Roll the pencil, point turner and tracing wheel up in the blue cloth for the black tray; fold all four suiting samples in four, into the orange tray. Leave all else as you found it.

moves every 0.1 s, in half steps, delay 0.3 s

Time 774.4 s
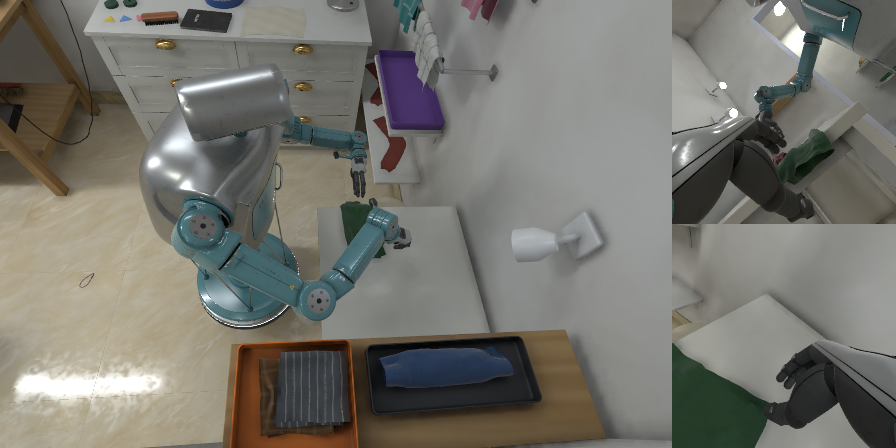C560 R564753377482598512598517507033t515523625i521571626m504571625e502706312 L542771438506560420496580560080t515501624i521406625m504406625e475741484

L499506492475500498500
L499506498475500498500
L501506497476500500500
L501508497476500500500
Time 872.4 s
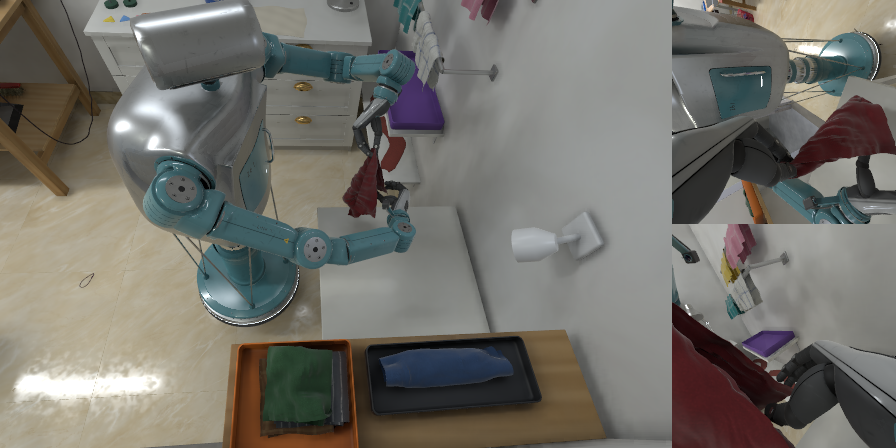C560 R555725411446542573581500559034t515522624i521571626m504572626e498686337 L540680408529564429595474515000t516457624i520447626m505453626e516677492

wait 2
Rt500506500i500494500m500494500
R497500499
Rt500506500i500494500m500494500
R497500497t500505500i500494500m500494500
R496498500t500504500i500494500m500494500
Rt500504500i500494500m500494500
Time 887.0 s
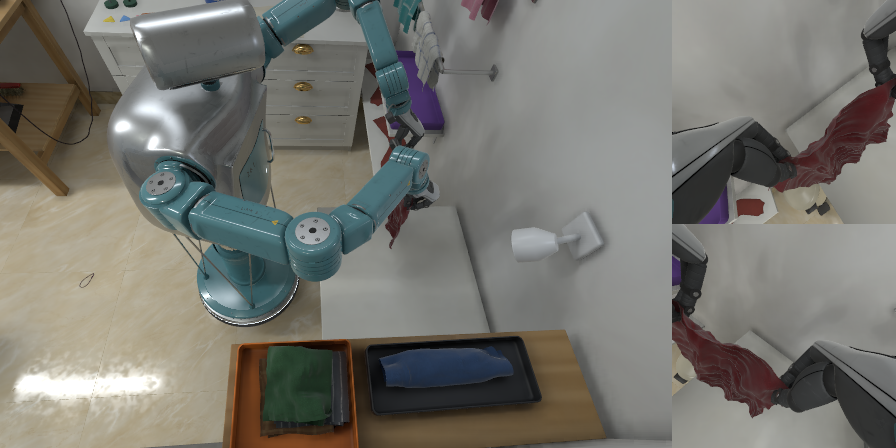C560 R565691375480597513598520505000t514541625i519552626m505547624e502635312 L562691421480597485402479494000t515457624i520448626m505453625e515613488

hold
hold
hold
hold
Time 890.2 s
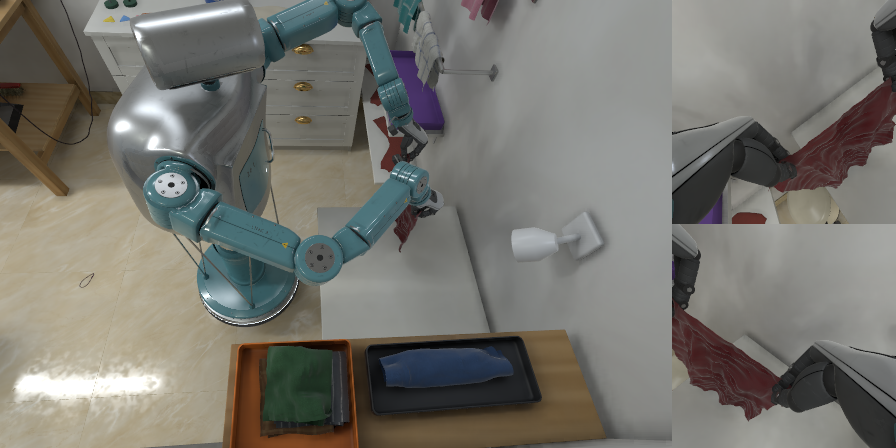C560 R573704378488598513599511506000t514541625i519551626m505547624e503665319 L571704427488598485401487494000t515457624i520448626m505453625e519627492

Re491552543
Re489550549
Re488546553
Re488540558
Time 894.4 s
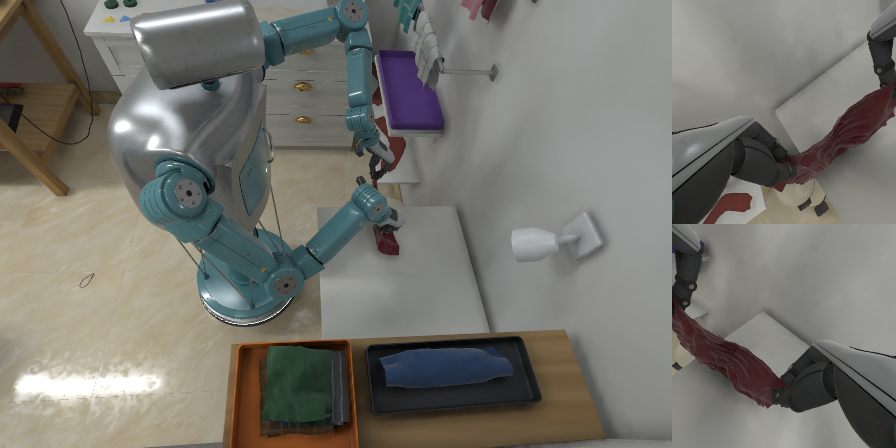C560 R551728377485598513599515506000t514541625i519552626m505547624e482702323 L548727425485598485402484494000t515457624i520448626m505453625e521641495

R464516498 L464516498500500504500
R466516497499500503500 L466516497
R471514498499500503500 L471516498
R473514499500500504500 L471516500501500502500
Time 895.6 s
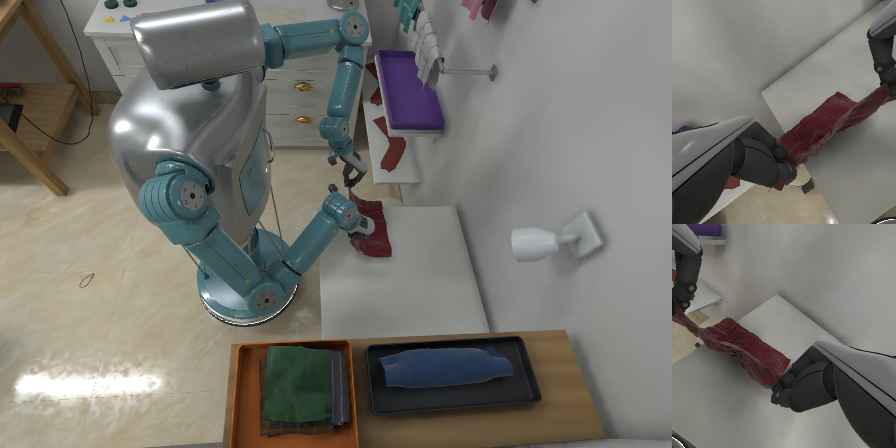C560 R531738376478597512598521506000t514541625i519552626m505547624e469709317 L528737424479596485403477494000t515457624i520448626m505453625e522651493

R487526499499500503500 L487530499499500503500
R491518500 L491518500
hold
hold
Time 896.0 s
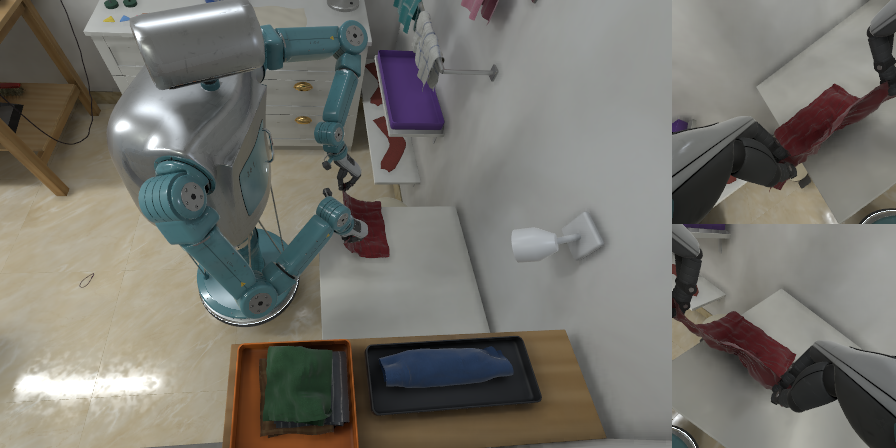C560 R527744376476596513597523506000t514541625i519552626m505547624e465711316 L524743424477596485403476494000t515457624i520448626m505453625e521657493

L500500500
hold
hold
hold
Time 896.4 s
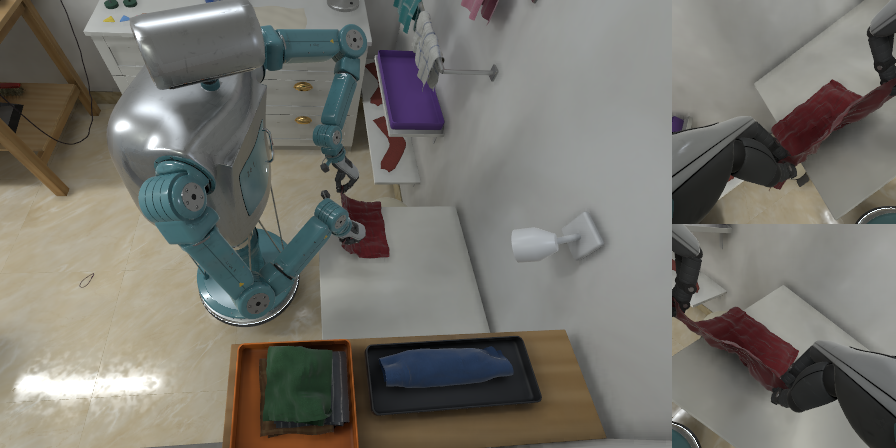C560 R526745376476596512597523506000t514541625i519552626m505547624e465711316 L523745424477596484403476494000t515457624i520448626m505453625e521658493

R509500500 L509502500
R518500501 L520502500501500502500
R522500501501500502500 L524502500
R522500501 L524502500
R522500501 L522502499
R522502499 L522502501499500503500
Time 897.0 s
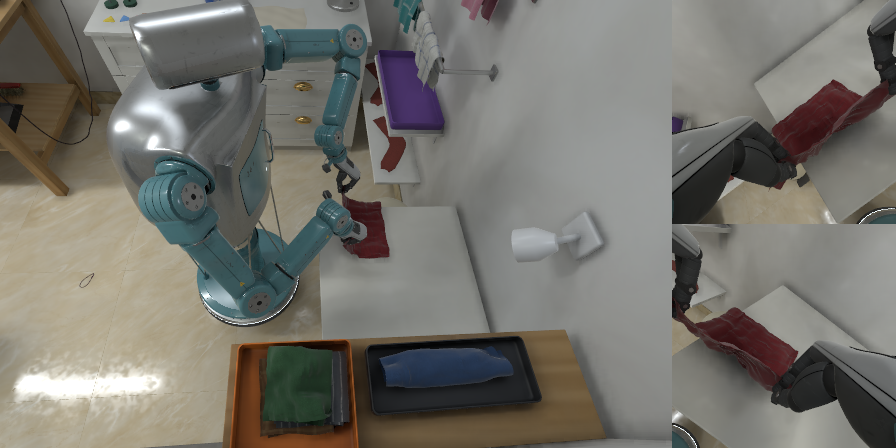C560 R528745376476596512597524506000t514541625i519552626m505547624e467710317 L526745424476596485403475494000t515457624i520448626m505453625e521657493

R523504498499500503500 L524502500
R526504499 L527504501
R527504501501500502500 L526504499501500502500
R527504501501500502500 L526504499
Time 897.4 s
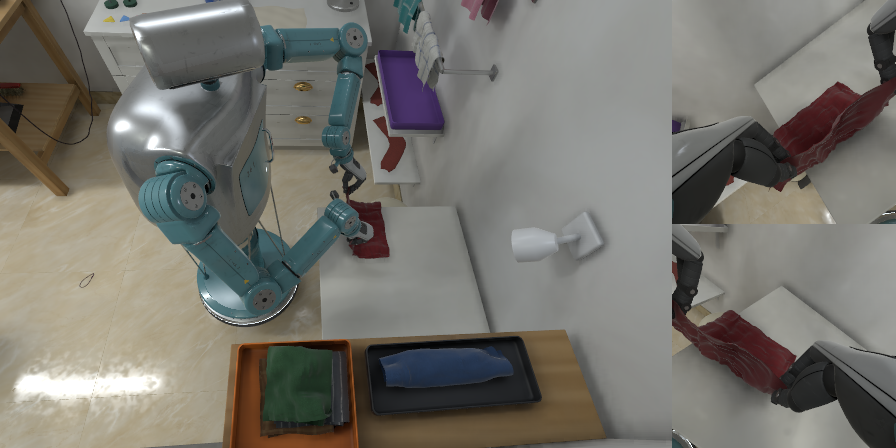C560 R533746376475596512597525506000t514541625i519552626m505547624e470709319 L530746424475596484404474494000t515457624i520448626m505453625e521656493

R526508499499500503500 L526508499499500503500
R526510499499500503500 L527512501499500503500
R526512499499500503500 L525512502
R527512501 L527512501499500503500
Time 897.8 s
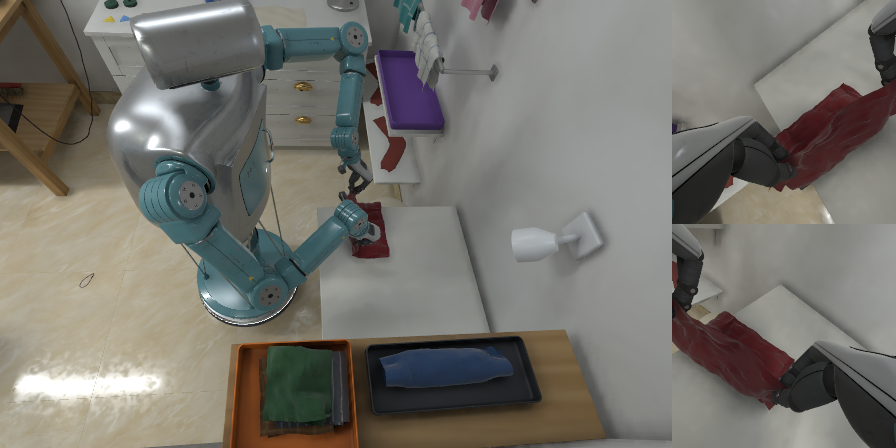C560 R538746376473595513596527506000t514541625i519552626m505547624e474707322 L536747424474595485404473494000t515457624i520448626m505453625e522656492

R527512501501500502500 L527514501500500504500
R526514499500500504500 L527514501
R526514499500500504500 L525514502500500504500
R525516502500500504500 L525516502501500506500
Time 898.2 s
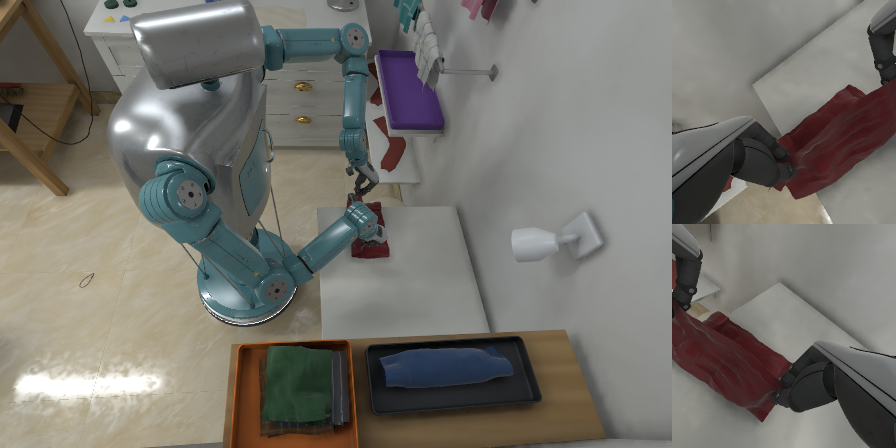C560 R545749376471595512596529506000t514541625i519552626m505547624e478706325 L542750424471594484405470494000t515457624i520448626m505453625e522656490

R527518501500500504500 L525518502501500506500
R527518501499500507500 L527518501501500506500
R525518502 L527518501500500504500
R525516502500500504500 L525516502498500505500
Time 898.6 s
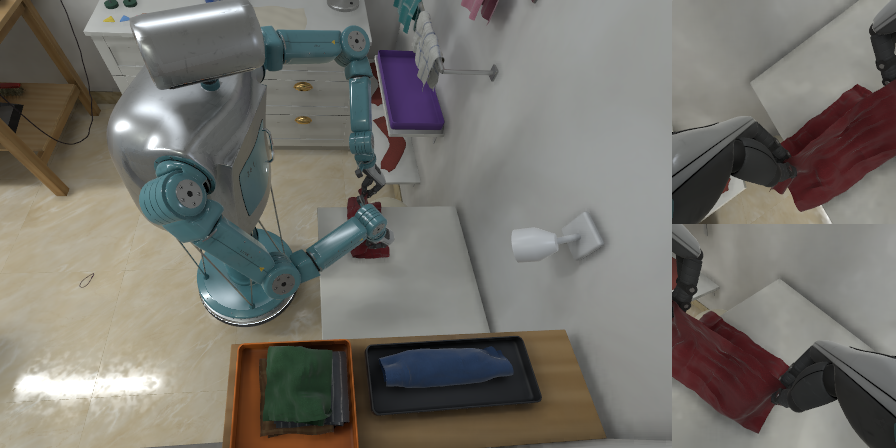C560 R549752376467594512594532506000t514541625i519552626m505547624e482703329 L547753424468593484406467494000t515457624i520448626m505453626e523657488

R522514501500500504500 L522514501498500505500e501516493
R521512502500500504500 L520512500500500504500e499518494
R519514503500500504500 L516514502500500504500
R516512502500500504500 L516512502500500504500
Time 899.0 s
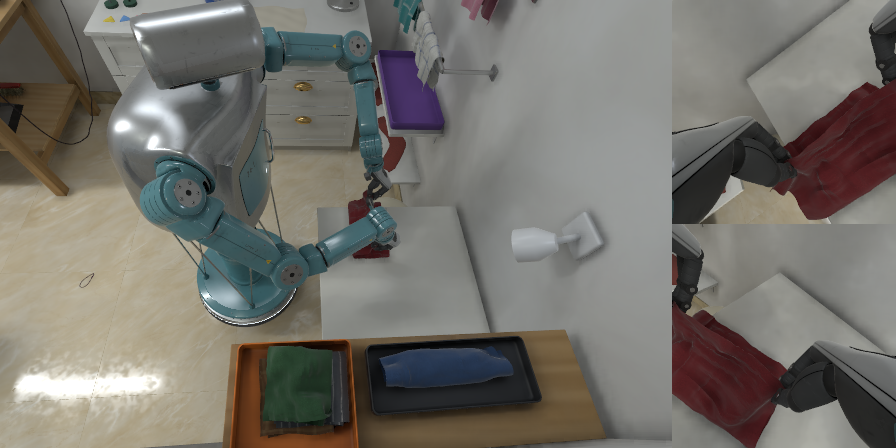C560 R555756377463592512593536506000t514541625i519552626m505547624e487700333 L552756425464592483408462494000t515457624i520448626m505453626e524659485

R515512500500500504500 L516514502500500504500
R516512502500500504500e523474518 L516512502500500504500
R513514501500500504500e522472516 L513512501500500504500
R511514500500500504500e520474520 L511514500500500504500
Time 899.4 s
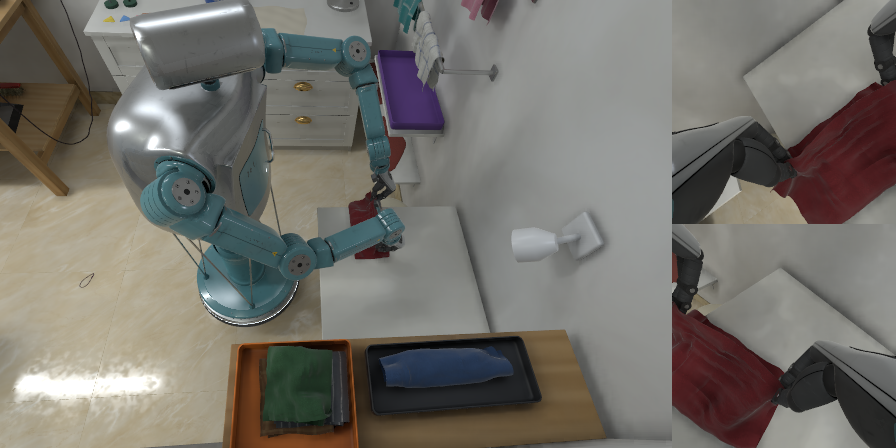C560 R558759377460591512592540506000t514541625i519552626m505547624e491696338 L555759425460590483409459494000t516457624i520448626m505453626e524662483

R509514500500500504500e518476525 L509516500500500504500
R509512500499500503500e518476525 L507514501
R504508500e514486516 L504508500501500502500
Re505496507
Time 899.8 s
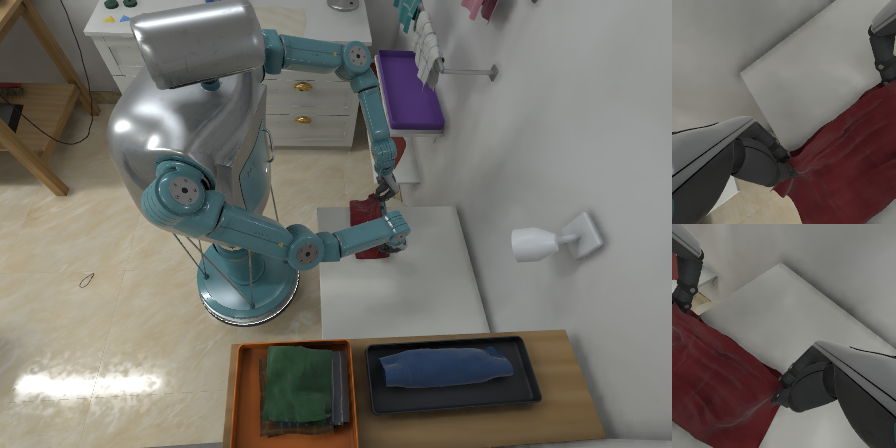C560 R561761377456589511590543506000t514541625i519552626m505547624e495690343 L558762425457589483410456494000t516457624i520448626m505453626e524664481

L500500500
hold
hold
hold
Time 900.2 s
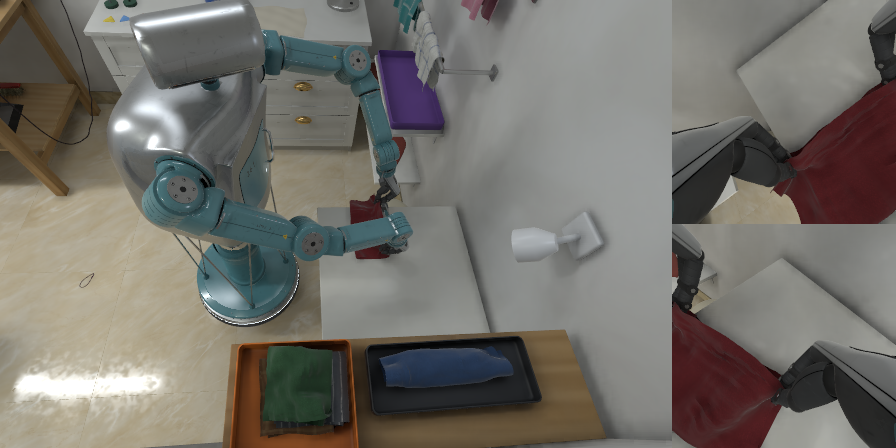C560 R561763377455589511590544506000t514541625i519552626m505547624e496688345 L559763425456588483411455494000t516457624i520448626m505453626e524665480

Rt502514495i501489496m500499499 Lt501488495i500510496m499502498
R500502500t502499498i502503499m499510501 Lt500503499i501497499m499491500
Rt501486500i502515501m500517501 L500502500t499517500i501483501m499481500
Rt500482500i501519500m500521501 Lt499520500i500483499m500478500
Rt500483500i500517499m500516500 Lt500518501i500485500
Rt500491500i500508499m500508500 Lt500508500i500494499
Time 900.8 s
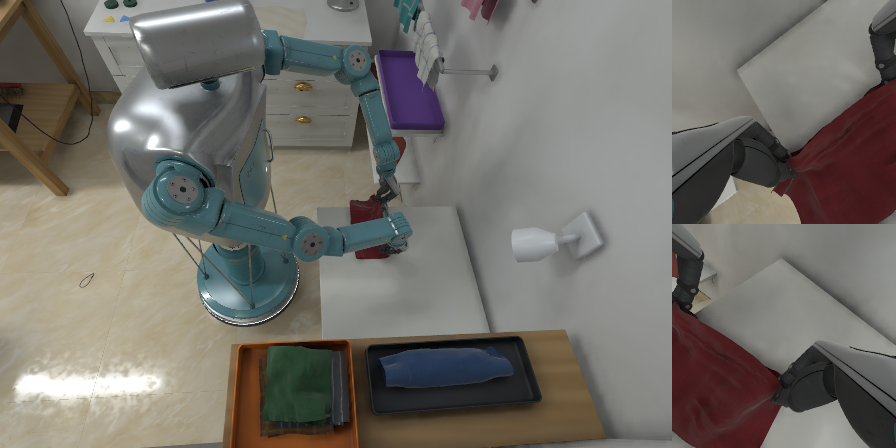C560 R561763377456589511590544506000t515540624i521553626m504552625e496688345 L559763425456588483411455494000t516458624i521445626m504448625e524665480

Rt500497500i500502499 Lm500498500
hold
hold
hold
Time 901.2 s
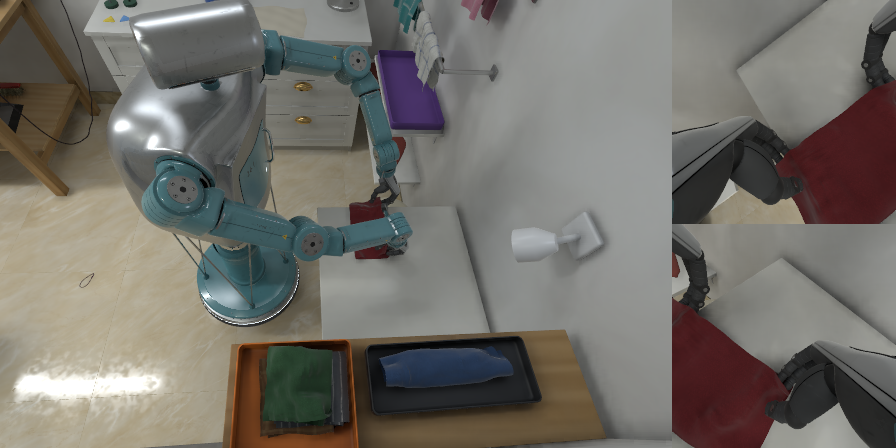C560 R561763377456589511590544506033t515523624i521571625m504570625e496688345 L559763425456588483411455494032t515477624i521429625m504429625e524665480

hold
Re505496498
hold
R502498499
R500498500501500502500e505492498 L503498501
R500498500e507492497 L503496501
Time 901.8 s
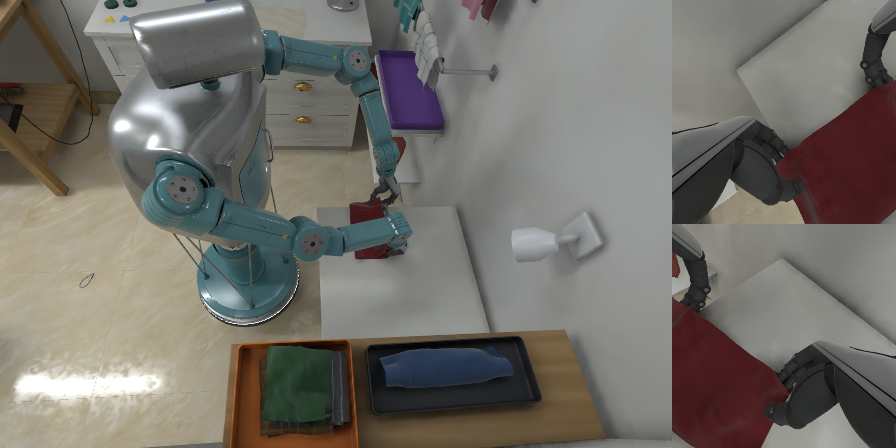C560 R561763377456589511590544506033t515523624i521570625m504570625e497688344 L559763425456588483411455494032t515477624i521429625m504429625e524665480

R504498498e506492499 L504496500
R509496500499500498500e507490506 L507496501
R512494501e507488510 L512496501499500498500
R512494501501500497500e507488510 L512494501
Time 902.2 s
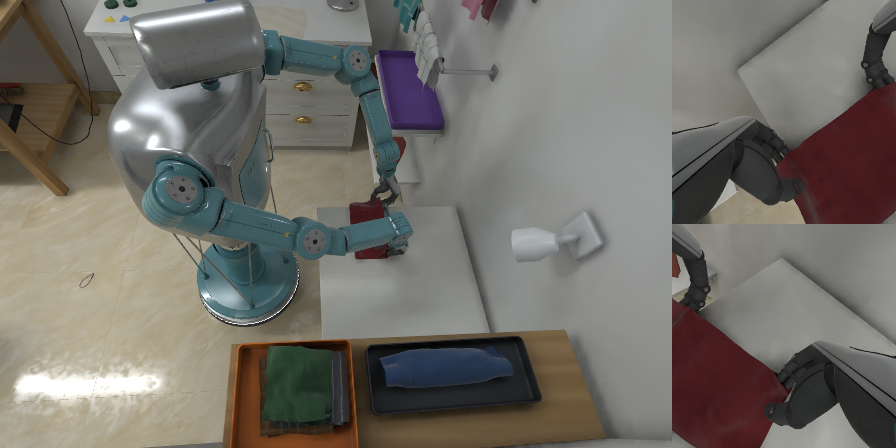C560 R562763377455589511589545506033t515523624i521570625m504570625e498686344 L559763425456588483411455494032t515477624i521429625m504429625e525665480

R513492501499500494500e503494497 L513492499499500494500
R513490501500500491500e501500482 L513488499500500491500
R513488501501500488500e499504472 L513488501501500488500
R513486501501502488500e498504470 L514486502501500488500
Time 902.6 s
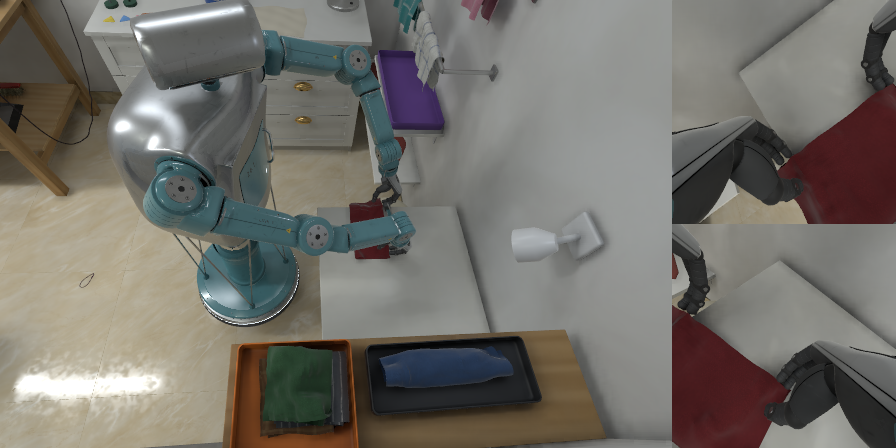C560 R564761377457589511590543506033t515523624i521570625m504570625e499684345 L561762425457589483411456494032t515477624i521429625m504429625e525664480

R511480500501500482500e493510455 L510480502502500484500
R504474500501500478500e484516435 L503474501503500477500
R499470498501500473500 L500470500503500472500
R498470501503500472500 L499470498500500471500
